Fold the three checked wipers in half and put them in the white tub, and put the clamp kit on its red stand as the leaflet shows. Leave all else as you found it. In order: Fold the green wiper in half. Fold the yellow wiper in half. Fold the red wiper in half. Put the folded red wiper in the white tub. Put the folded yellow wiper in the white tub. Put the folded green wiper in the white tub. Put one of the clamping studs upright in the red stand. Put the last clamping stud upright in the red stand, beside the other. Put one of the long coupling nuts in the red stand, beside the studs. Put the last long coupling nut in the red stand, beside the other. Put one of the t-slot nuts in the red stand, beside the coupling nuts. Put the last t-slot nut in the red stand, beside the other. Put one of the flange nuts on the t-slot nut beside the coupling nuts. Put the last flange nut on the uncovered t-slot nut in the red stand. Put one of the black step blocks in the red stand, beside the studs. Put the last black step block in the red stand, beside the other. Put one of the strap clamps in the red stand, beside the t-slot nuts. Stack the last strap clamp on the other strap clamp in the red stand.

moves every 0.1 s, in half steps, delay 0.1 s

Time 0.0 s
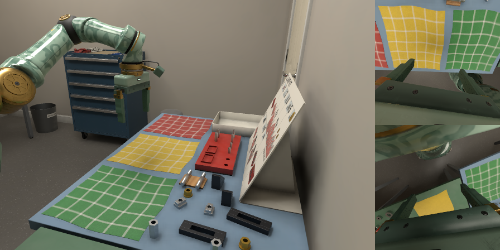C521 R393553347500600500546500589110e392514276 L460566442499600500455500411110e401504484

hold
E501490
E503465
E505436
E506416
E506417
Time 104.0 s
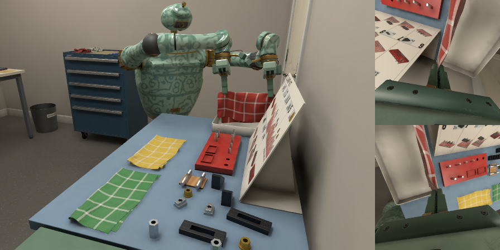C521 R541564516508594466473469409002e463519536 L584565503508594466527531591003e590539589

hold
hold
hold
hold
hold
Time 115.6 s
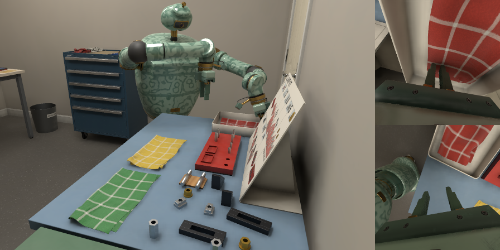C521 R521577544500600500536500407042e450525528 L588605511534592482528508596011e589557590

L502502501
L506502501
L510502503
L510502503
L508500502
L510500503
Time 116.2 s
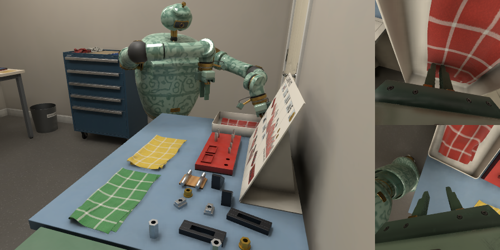C521 R521577544500600500536500407042e450525528 L589605511534593482528508596010e590557591

L511500502
L511500502
L508500502
L510498503
L510500503
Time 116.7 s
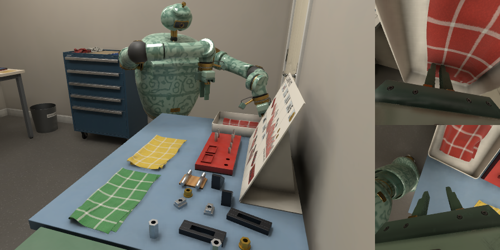C521 R521577544500600500536500407042e450525528 L592605511534593482528508596010e590557591

L511500502
L506498501
hold
hold
R494498499 L494482506499500502503
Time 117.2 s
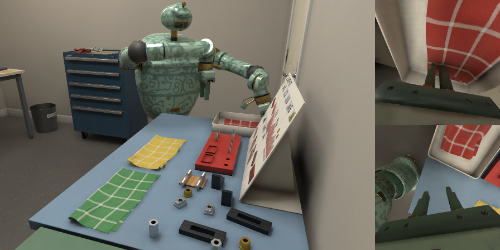C521 R521577544500600500536500407042e450525528 L593605512534593482528508596011e591557592

R487498495 L487466511501502503506
R481498493 L481454512500502504500
R477500491 L479450516501502505505
R472500488 L477446519503500506500
R466498487 L470442524506500510506
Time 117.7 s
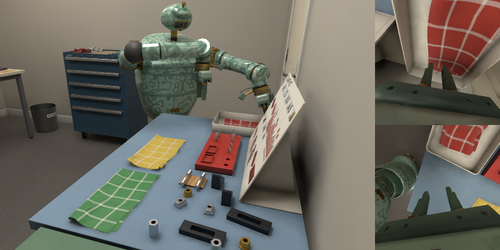C521 R517577542500600500536499407042e446525526 L590596514530594482529509595022e593553593

R460500485 L460440528506502513500
R457502486 L455448529508500514500
R455506485502500501500 L445464530506492513500
R454508487e457512491 L432482532506482510503
R453510489e456514492 L423498531504478509500
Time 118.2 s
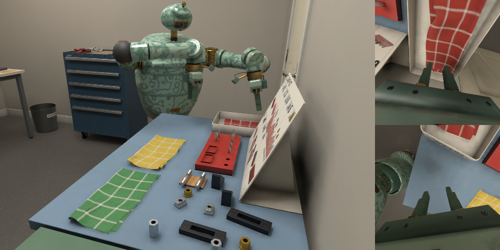C521 R506578538500600500536500407042e435526524 L578583522520597487524508597031e595544594

R453512489 L417506530504478509500
R452512488 L414508531504478509500
R452512488499498502500 L414510531504478509504
R452512488 L414510531503478511500
R453512489 L414508531503478511500
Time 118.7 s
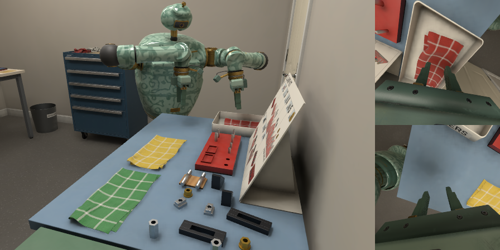C521 R493582534500600500536500407042e422529522 L556585529515599493503507600035e592539591

R453512489502500501500 L414508531504478509500
R452512488 L414508531504478509504
R452512488 L415510529503478511500
R453512489500498500500 L417508530501478510500
R452512488 L416508532502478508500
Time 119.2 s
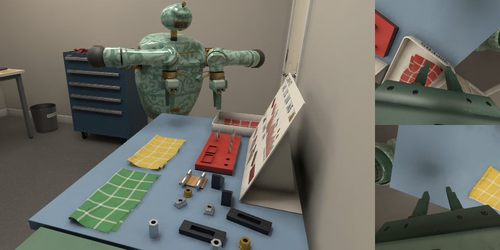C521 R481585530500600500537500407042e409531523 L534587537508600497482504598039e586536586

R452512488 L414508531504478509503
R453512489 L417508530503478511500
R457510491 L425508528502480508500
R473506495 L452504518501488505500
R489502498
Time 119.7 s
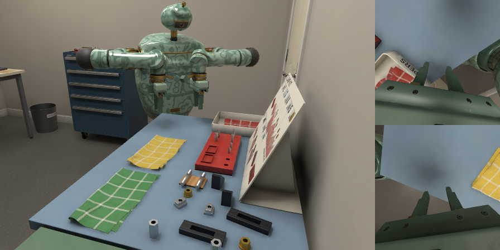C521 R468588527500600500537500407042e396533527 L513590544501600500463501593042e577533579

hold
hold
hold
hold
hold
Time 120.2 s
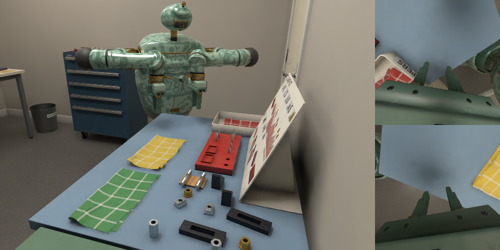C521 R468589527500600500537500407042e395533527 L512590545500600500463500593042e576533579

B500495504
R500498500 B500489508
B501483512
B501478516
B501473521
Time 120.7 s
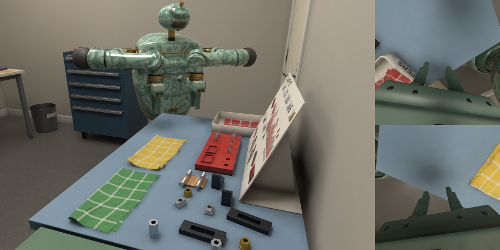C521 R467588525500600500540500408042e394533524 L510590544500600500460500592042e574534579

B502468525
L497498501 B502462529
B502457532
B503453535
B503449538
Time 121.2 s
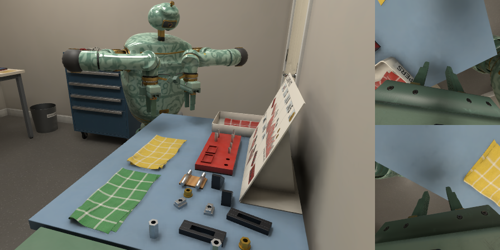C521 R462588516500600500549500413042e390533509 L503590540500600500451500587042e563533582

B503445541
B504443543
B504439546
B504437547
B505434549
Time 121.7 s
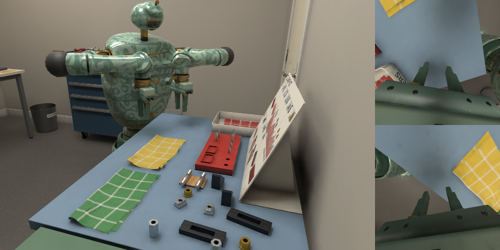C521 R456589503499600500562500422042e387533485 L493590532500600500438500578042e547533583

B505433550
B504433550
B505432552
B505432551
B505433550
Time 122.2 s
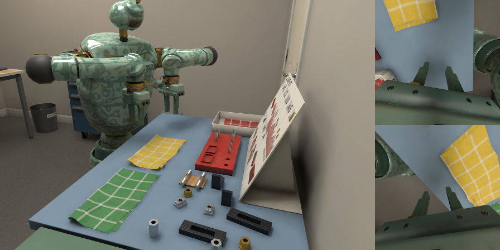C521 R452588485500600500576500435042e387533455 L483590521500600500424501565042e526533581

B505433550
B504436548
B504436548
B504440545
B504442543
